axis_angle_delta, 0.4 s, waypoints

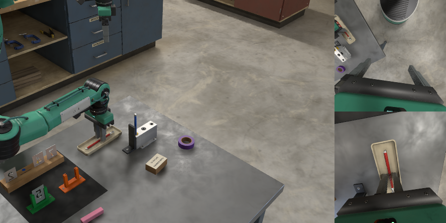R 529 -351 24, 1 -1 -100, -64 77 -1, 17. L 578 -23 296, 0 0 -100, 0 100 0, 110. Camera 535 -1533 983, 17 80 -58, 98 -18 4

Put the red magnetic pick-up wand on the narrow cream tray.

right position: -0.9 0.4 6.3; rotation: 0.41 -0.81 0.43 0.1; gripper: 5.0
left position: 0.0 0.0 0.0; rotation: -0.68 -0.73 -0.03 0.1
